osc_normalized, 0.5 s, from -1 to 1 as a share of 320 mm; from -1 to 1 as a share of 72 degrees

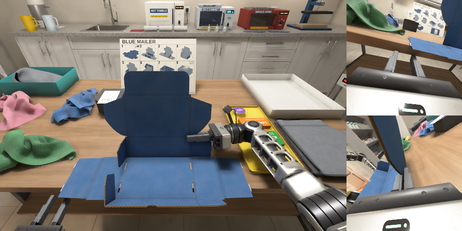R 538 -57 872, -3 99 -10, 94 0 -33, 3. L 374 339 773, 100 0 0, 0 -100 0, 34. Base. Camera 127 1 1270, 80 0 -59, 0 -100 0

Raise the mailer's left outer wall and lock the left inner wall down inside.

[0.000, 0.000, 0.000, 0.000, 0.000, 0.000, 1.00, 0.011, -0.251, 0.014, 0.000, -0.001, -0.002, -0.13, 0.000, 0.000, 0.000]
